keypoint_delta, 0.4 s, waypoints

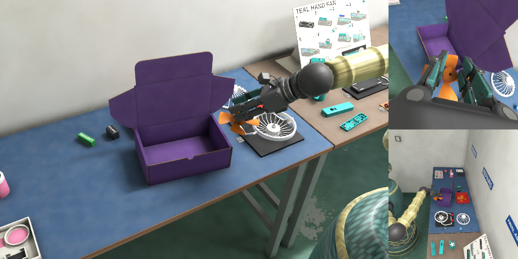R 156 679 865, -73 63 26, 32 -1 95, 32. Camera 905, 3 66 75, 100 -4 0

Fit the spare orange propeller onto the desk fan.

R611527584505501515501502496
